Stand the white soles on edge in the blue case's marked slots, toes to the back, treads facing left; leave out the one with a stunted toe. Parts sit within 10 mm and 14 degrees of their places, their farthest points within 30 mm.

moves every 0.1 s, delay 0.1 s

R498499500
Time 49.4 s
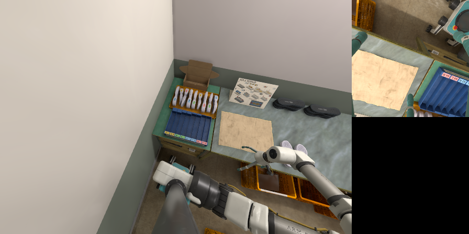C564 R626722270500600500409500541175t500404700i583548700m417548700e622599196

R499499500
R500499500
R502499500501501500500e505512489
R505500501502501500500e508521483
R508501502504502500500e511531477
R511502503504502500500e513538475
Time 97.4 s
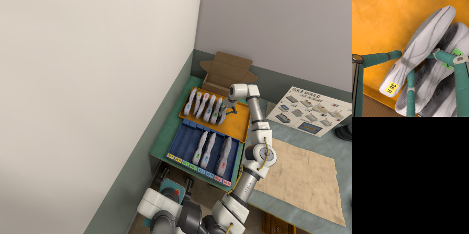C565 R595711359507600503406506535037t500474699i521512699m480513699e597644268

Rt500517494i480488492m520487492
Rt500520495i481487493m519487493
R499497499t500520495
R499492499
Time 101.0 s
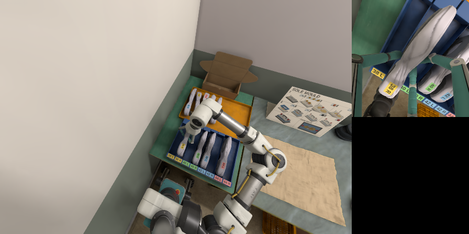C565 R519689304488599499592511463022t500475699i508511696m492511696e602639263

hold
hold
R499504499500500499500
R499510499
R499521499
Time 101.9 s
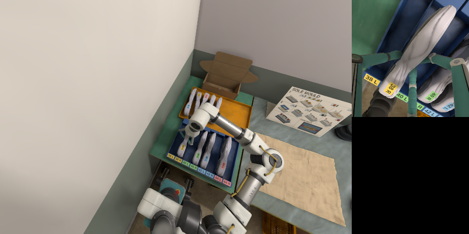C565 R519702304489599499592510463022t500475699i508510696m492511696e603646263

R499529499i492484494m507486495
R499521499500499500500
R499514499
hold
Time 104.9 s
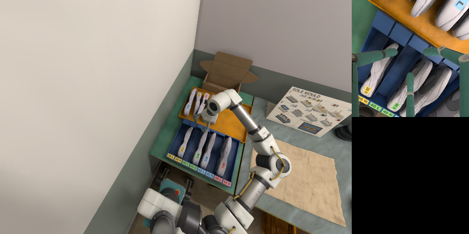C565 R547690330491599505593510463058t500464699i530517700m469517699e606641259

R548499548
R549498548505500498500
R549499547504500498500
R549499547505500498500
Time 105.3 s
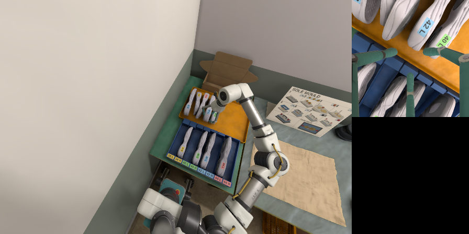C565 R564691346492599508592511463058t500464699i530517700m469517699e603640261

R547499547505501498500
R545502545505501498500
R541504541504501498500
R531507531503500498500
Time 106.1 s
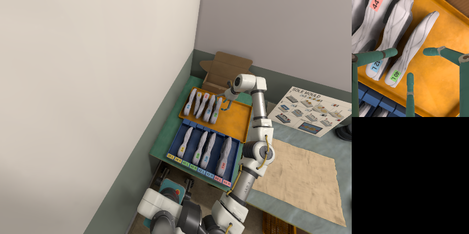C565 R587693369494599514592511463058t500464699i530517700m469517699e592640270

hold
R498499499
hold
R498502499
R497508499501500499500
R497516498
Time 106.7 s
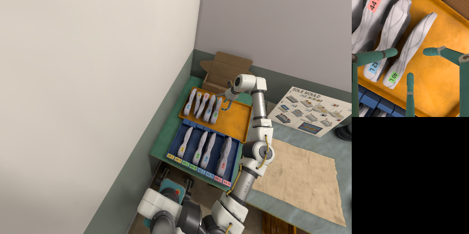C565 R587694369495599515593510464058t500464699i530517700m469517699e593640270

R498524498
R498526499
R499524499
R498519499
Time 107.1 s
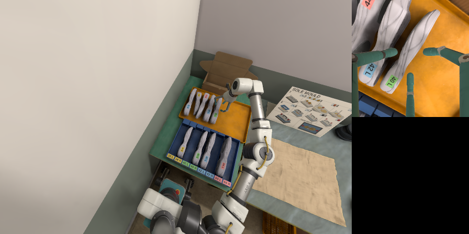C565 R587701369496599515593510464058t500464699i530517700m469517699e595645269

R498514499
R498508499
hold
hold
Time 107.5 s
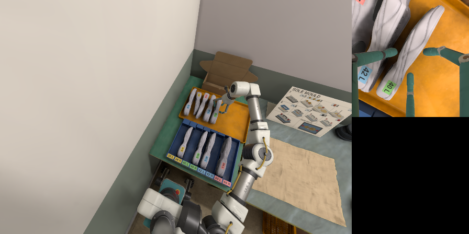C565 R587706369495599516593510464058t500464699i530517700m469517699e595647269

hold
hold
R498500499t500505500i495497500m504498500
R497501500t500510500i490494500m509495500
R496502500t500511500i489494500m510494500
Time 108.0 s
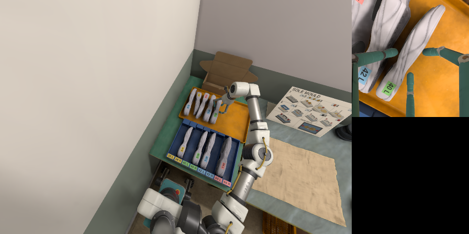C565 R586707369495599516593510464048t500469699i526515700m473515699e595647269

R495501501t500511500i495497500m510494500
Rt500499500i495497500m504498500
Rm504497500
Rt500506498i494496498m505496498
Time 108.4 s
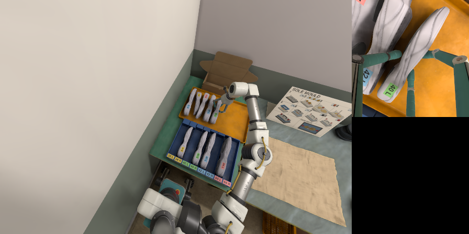C565 R586707370495599516593510464036t500472700i518511700m480512700e595647269

R498499499t500515497i487492495m513491495
Rt500522494i479487491m521487491
R498497499t500522494i479486491m521486492
R499492499
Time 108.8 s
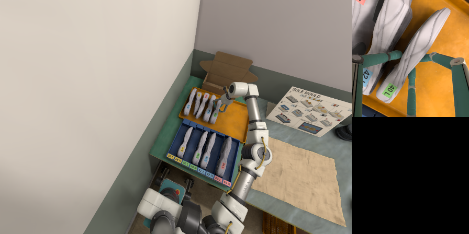C565 R585708370495599516593510464022t500475699i507511696m491511696e595647269

R500483498500500501500
R500467497501500502500
R500452495501500503500
R497440489501500503500
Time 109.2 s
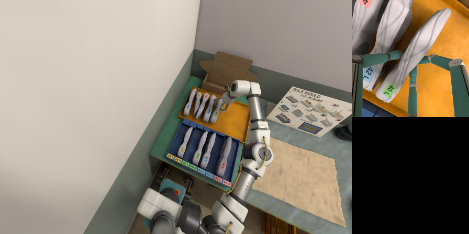C565 R586700369494598516592512464021t500475699i507511696m493511696e595643269

R492436481501500502500
R485441468
R479449457
R472464447
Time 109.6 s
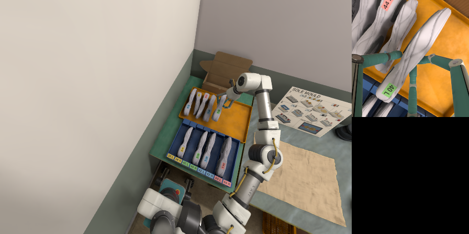C565 R582681361492598517592514464021t500475699i507511696m493511696e600635263

R465477443e531496466
R459489441e528500469
R455495442e524503472
R452498443e519503477
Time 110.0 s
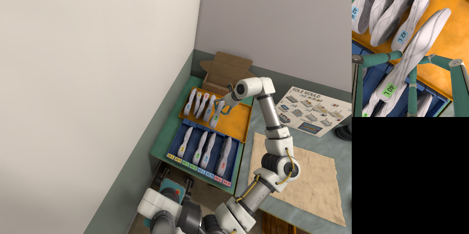C565 R571675343492598518592514464021t500475699i507511696m493511696e609634253

R451499445
R450499445
R450499445
R450499445
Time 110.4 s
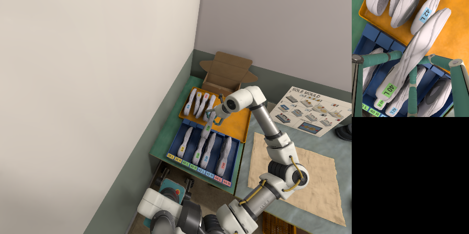C565 R555675326492598518592514464021t500475699i507511696m493511696e613634248

R451499445
R451499446
R453500448e500496499
R459503456e499497501
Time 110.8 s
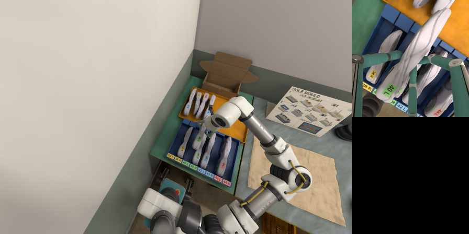C565 R540675309492598518592514464021t500475699i507511696m493511696e613633247

R468507465e500498500
R480512479
R490514489
R496511496
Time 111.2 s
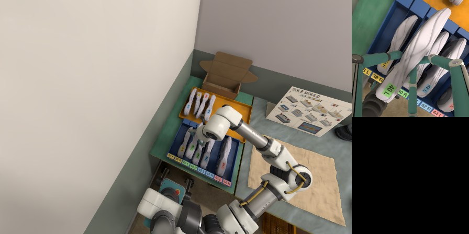C565 R532679300492598517592514464021t500475699i507511696m493511696e613632248

hold
hold
Rm510486494
hold
hold
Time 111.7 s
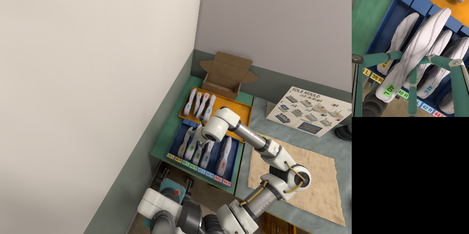C565 R532681299492598517592514464021t500475699i506511696m493511696e613633248

R499505500499499499500
R499513501499498498500
R499527501498497497500
R499538501
R499546500499498498500
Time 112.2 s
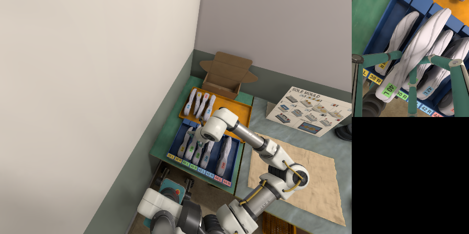C565 R532686300493599515593512465021t500475699i506511696m493511696e613636250

R499549499
R499545499500500499500
R498537499
R498526499
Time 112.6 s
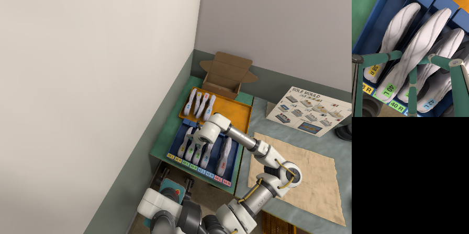C565 R532701300495599515594510466021t500475699i506511696m493511696e614644250

R498517499
R499509500
hold
hold
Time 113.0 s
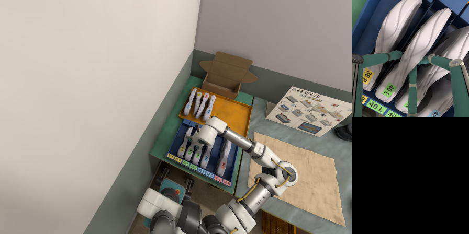C565 R532707300495599515594510466021t500475699i506511696m493511696e614647250

hold
R498499499t500511497i494493497m505493497
R499498499t500499500i500500501m500500501
Ri501500500m499500500
Rt500499500i502501500m498501500
R499498499t500499500
R500497499t500498500i503501500m497501500
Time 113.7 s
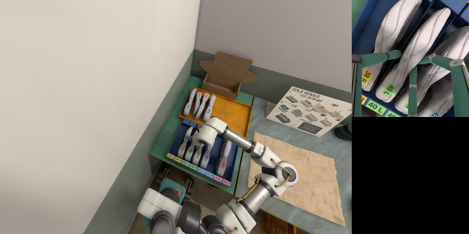C565 R532707300495599515594510466025t500472699i508512697m491512696e614647250

R501497498t500491500i514505502m486505502
R502496498t500489500i519506502m482506502e502495495
R501491498t500492500i517505502m484505502e503494495
R500482499t500499500i510502501m491502501
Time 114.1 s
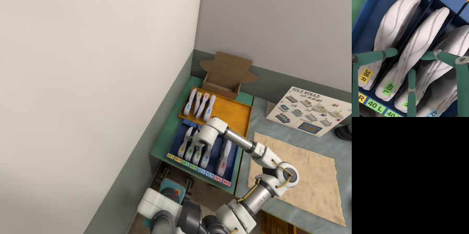C565 R533706299495599515594510466054t500462699i526517699m474517698e615646249

R499468500t500503500m495500501
R499457503
R499457513500500499500i501500500
R498465526501500499500
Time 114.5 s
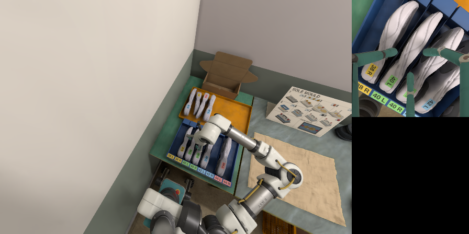C565 R533695300495599515594510466057t500465699i530518699m470517699e614640249

R498479544502500498500
R498489558503500498500
R499496567503500497500
R499498571503500497500
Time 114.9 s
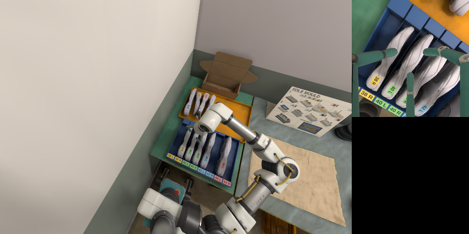C565 R533690317497599517594509466057t500465699i530518699m470517699e607637257

R499499572504501497500e471495528
R499499572
R499499572505501498500
R499499572505500498500
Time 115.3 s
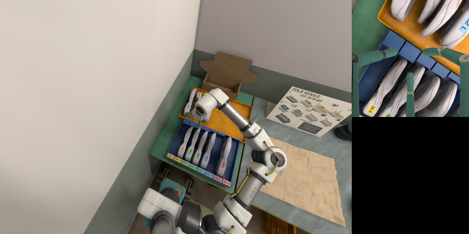C565 R534690340499598519594507466057t500465699i530518699m470517699e597636266

R499499572505500497500
R499499572504500497500
R499499572504501497500
R499500572504501497500
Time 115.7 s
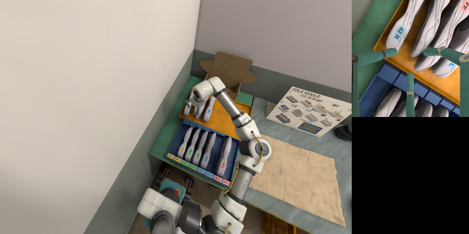C565 R534690364502597522594506466057t500465699i530518699m470517699e583635276

R499503569505501497500
R499506563
R499509548504500498500
R500510533
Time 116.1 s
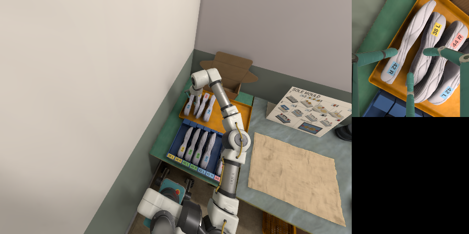C565 R534692385504597525594505465057t500465699i530518699m470517699e564636284

R500507517
hold
hold
hold
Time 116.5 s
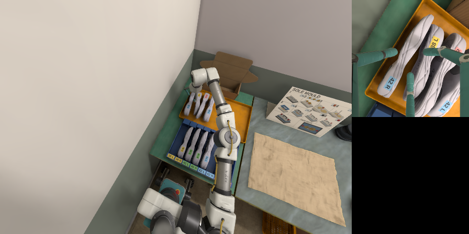C565 R535693389505596527594505466057t500465699i530518699m470517699e559637285

hold
R498506498501500500500
R497514497
R497523497
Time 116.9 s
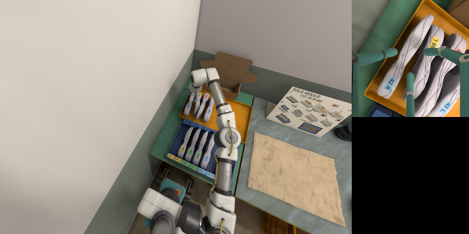C565 R535695389505596528594505466057t500465699i530518699m470517699e561638285

R497529498
R498528498
R499525499
R499518499
